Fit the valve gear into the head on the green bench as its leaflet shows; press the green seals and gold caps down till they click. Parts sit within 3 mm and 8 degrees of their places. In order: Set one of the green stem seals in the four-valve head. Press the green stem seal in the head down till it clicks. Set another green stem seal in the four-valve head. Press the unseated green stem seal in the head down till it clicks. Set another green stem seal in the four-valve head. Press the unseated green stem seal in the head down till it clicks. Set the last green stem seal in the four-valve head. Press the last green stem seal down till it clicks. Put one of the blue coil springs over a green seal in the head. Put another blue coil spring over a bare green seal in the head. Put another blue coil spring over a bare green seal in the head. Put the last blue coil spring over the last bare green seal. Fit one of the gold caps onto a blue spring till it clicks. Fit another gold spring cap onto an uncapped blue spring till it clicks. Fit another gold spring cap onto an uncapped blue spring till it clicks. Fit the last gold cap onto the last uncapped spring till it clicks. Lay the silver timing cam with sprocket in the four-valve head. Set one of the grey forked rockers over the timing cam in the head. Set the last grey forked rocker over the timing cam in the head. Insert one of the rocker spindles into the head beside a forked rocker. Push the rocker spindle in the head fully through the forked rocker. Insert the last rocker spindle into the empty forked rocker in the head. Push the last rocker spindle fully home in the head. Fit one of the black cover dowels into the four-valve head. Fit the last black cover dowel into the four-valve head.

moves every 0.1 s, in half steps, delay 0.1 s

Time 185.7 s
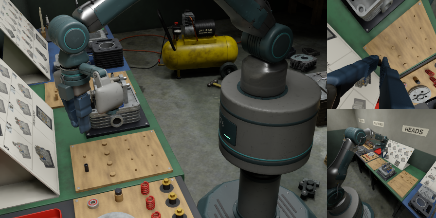C531 R441637461499600500579501438008e517544512

R533462596500502498500
R537474600500502498500
R537474600500504498500
R536474602500504498500
R536474602
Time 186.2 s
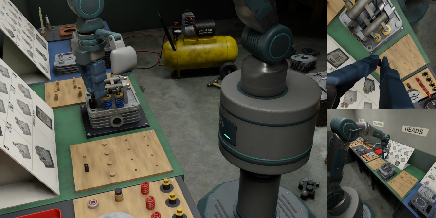C531 R449627485500600498577499436008e529530527

R537474600500502498500
R537474600500504498500
R537476600500504498500
R537484598500502498500
R531518586500502498500
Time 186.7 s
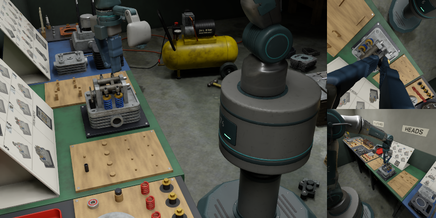C531 R458621512501600497575497434008e542522540

R524554569
R516580545502502498500
R509584523
R506568508
R504544502500500500500
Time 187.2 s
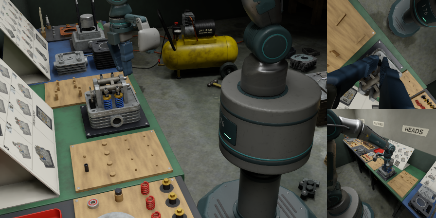C531 R463635527503600497574496433008e542521544

R502520502
hold
hold
hold
R502498498500500502500
R502500498498500504500
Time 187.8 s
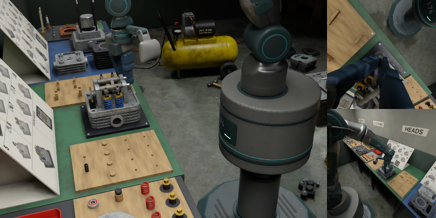C531 R463641528503600497574496433008e539523544

R502500498496500504500
R502500500496500504500
R500500500496500504500
R500500500496500504500
R502500500496500504500
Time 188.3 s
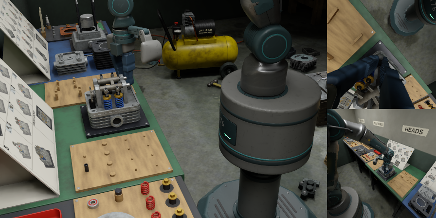C531 R463642528500600494574496433008e540522545

R502500498496500504500
R502500498496500504500
R502504498
R502506500
R502506500
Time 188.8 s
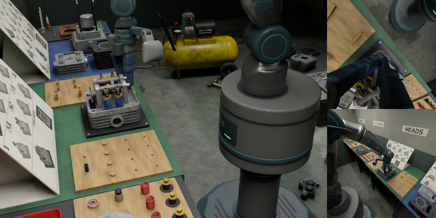C531 R463643527497599490575496433008e541522545

R502506500
hold
hold
R500500498500500502505
hold
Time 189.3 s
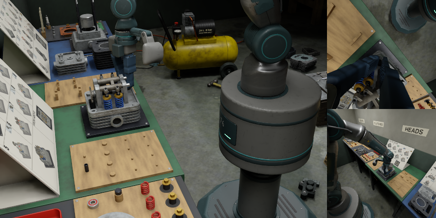C531 R463644528497599490575496433008e540522545

hold
hold
hold
R502492498
R504480498
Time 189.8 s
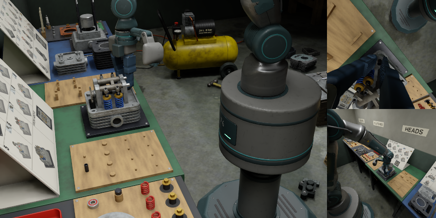C531 R463644527497599490575496433014e540522545

R504456498
R502434496
R501412488500498500500
R497404476500498498503
R489424449502494498500
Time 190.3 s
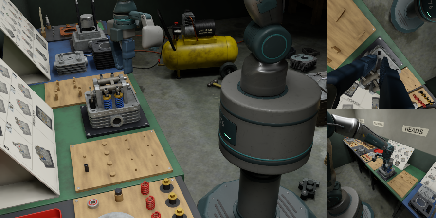C531 R463628525496599490575496434014e547519546

R482458421502492498500
R477494403502490498500
R478518399504488500500
R478530399504486500500
R478530397502486500500
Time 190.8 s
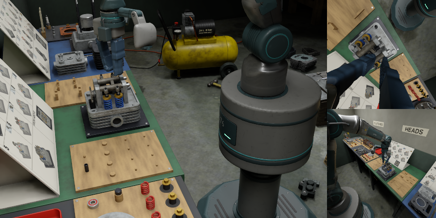C531 R458623503498600493580498440017e543521539

R476530397502488500500
R476530398502486500500
R476532398502486500500
R478532399502486500500
R478530399502486500500
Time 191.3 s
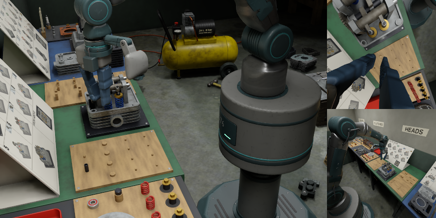C531 R451632476500600497587499451017e530531524

R476530398502488502500
R475530400502488502500
R477534405502490502500
R481546417500492500500
R486558435500494500500
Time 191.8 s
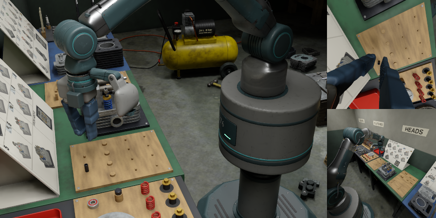C531 R445641449499600500592501460017e519546507

R490554463
R497538486498498502500
R500516500
R502504502
hold
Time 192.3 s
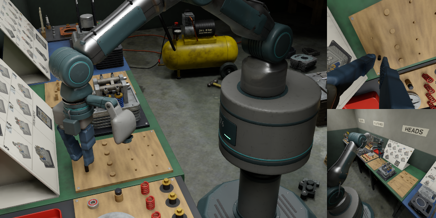C531 R444652441499600500593501463017e514556499

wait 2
R502498504
R502498506
hold
R502496504
hold
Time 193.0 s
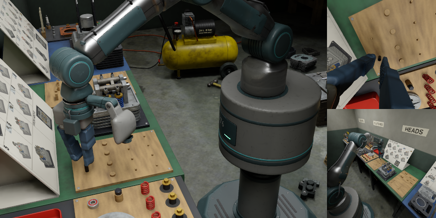C531 R444652442499600500593501463017e514556499

hold
R500512502
R500528502
R500532504
R500520504
R500508502
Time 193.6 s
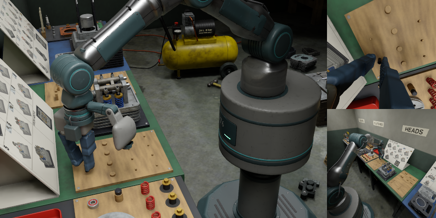C531 R443657442499600500593501463017e513557499

hold
hold
R502498502500500500490
hold
hold
hold
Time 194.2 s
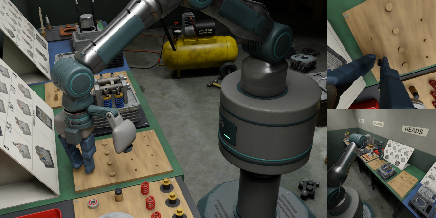C531 R443659442499600500593501463017e512558498

hold
hold
hold
hold
hold
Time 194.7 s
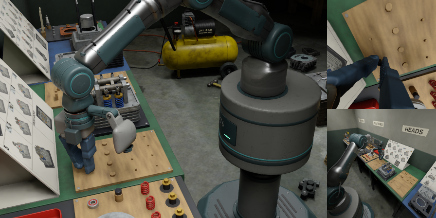C531 R443659442499600500593501463009e512558498

R502496502500500500497
R502496502500500500497
R502496502500500500497
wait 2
R500490502
R500480506
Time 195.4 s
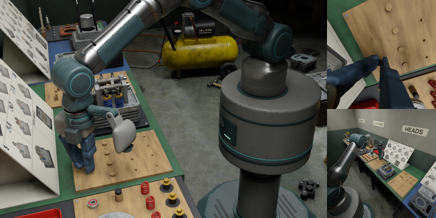C531 R443658442499600500593501463008e512558498

R501468518498502500500
R500460534498504500500
R499458562498508500500
R499464588500514498500
R500466604500518496500
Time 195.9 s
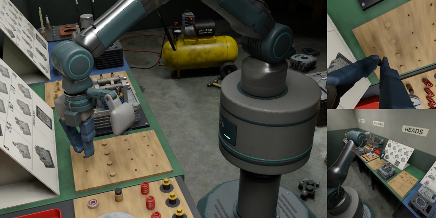C531 R443650451500600499591500459008e514552504

R500468606498520496500
R498468606498520498500
R498470606498520498500
R500472600500518496500
R499476592500514496500
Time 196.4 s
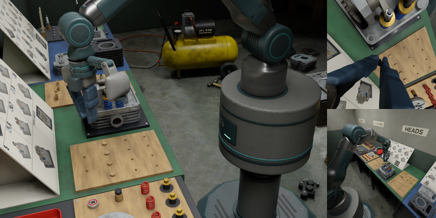C531 R442643479502600497582496443008e518540519

R500488566500508498500
R500498542
R501502518
R502500506
hold
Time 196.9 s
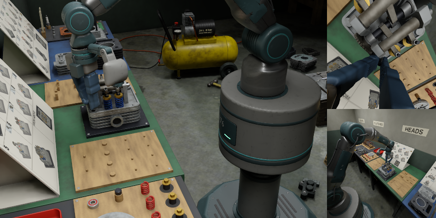C531 R441641491503600496579495439008e519536527

hold
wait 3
R502498498
hold
hold
hold
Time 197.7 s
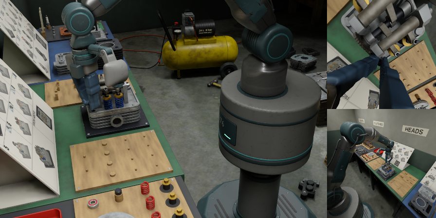C531 R441641491503600497579495439008e519536527

R502502502
R502506502
R500508502
R500506502
R502506502
R502506500
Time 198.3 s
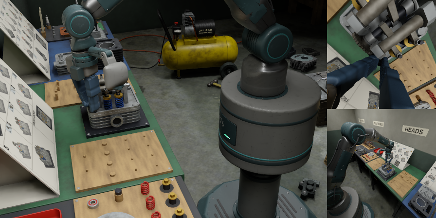C531 R441643491503600497579495439008e519537527

hold
hold
R502498502
hold
R502498502500502500505
hold
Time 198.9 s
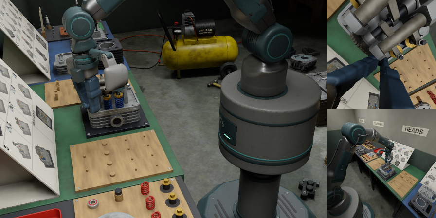C531 R441644491503600497579495439008e518537526

hold
hold
R502496502
R502488500
R504476500
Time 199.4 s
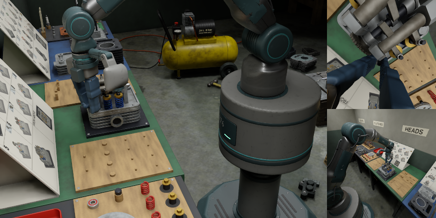C531 R441644491503600497579495438014e518537526

R506454500
R510430503500498502526
R528412508
R549410513
R575424520502500502500
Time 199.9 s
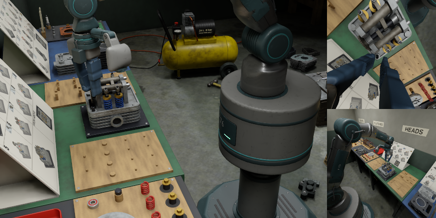C531 R445628492502600497579496439028e525532529

R593444527504500502500
R605456530
R605462530502502502500
R603466530502500502500
R599470527502500500500
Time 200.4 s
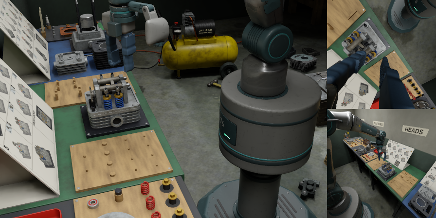C531 R470615499499600498579500438040e549520538

R577482522502500498500
R551494515502500498500
R524500507
hold
hold
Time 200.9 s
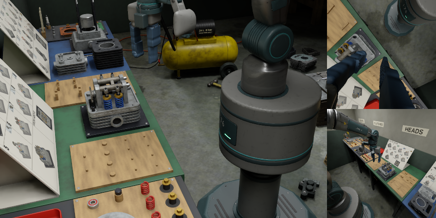C531 R484612504499600500579501439040e565516544

R502498500
hold
hold
hold
hold
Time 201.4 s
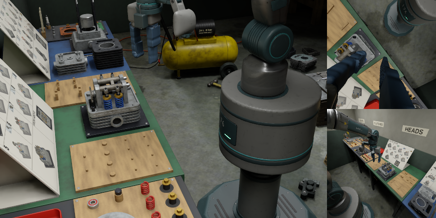C531 R484612503499600500579500439040e565516544

hold
hold
hold
hold
hold
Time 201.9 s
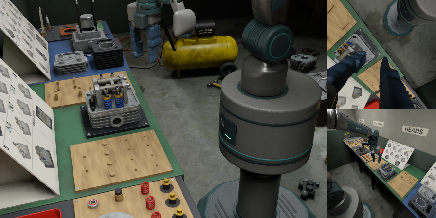C531 R484612503499600500579500439040e565516544

done
